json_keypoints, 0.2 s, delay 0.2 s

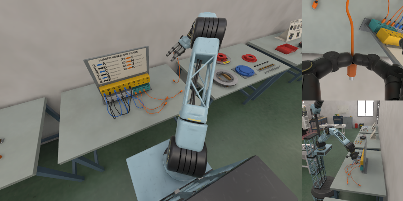R 782 -420 363, 21 39 -90, -34 89 31, 0, tips 0 -12 159, 30 94 176, 0 10 162, -30 95 176. Base. Camera 8 172 914, 57 -25 -78, -41 -91 0
{"arm": {"points": [756.7, -466.5, 470.5, 785.2, -428.6, 359.8, 778.4, -410.8, 365.9], "thumb": [0.0, -12.1, 158.9], "index": [30.3, 94.3, 176.1], "middle": [0.0, 9.5, 161.8], "ring": [-30.3, 95.0, 176.4]}, "base": [0.0, 0.0, 0.000]}

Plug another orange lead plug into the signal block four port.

{"arm": {"points": [731.2, -391.6, 376.4, 748.0, -348.5, 265.2, 742.8, -330.9, 273.1], "thumb": [0.0, 8.8, 143.0], "index": [30.3, 94.3, 176.0], "middle": [0.0, -24.5, 133.9]}, "base": [-0.1, 0.0, 0.000]}
